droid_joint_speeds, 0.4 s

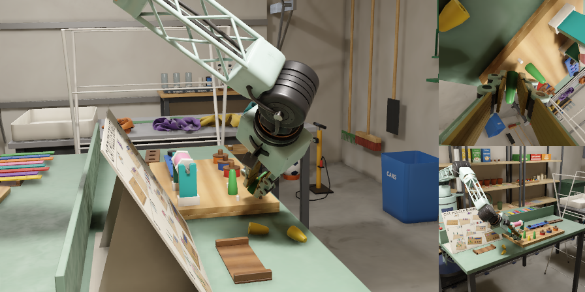R joints 3 73 54 54 67 -65, 1074 189 77, 2 75 -66, -56 56 61, 21. Torso joints 228. Base. Camera 793 -897 396, 18 96 -20, 98 -18 -2

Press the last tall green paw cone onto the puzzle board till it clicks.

[-0.03, 0.08, -0.22, -0.04, 0.12, -1.24, 1.00, 0.000, 0.000, 0.000, 0.000]
